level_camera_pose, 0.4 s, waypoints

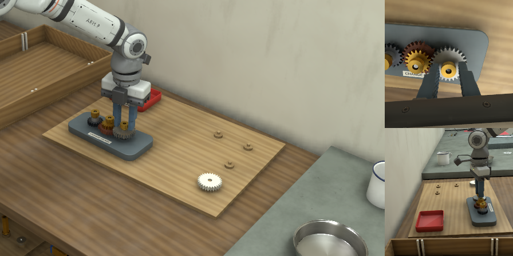R -94 868 1344, 0 100 0, 94 0 -35, 27. Base. Camera 948, 5 54 84, 100 -9 0
R477717586500600500594500465027 B500500500

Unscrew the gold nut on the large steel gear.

R477717586500600500594500465010
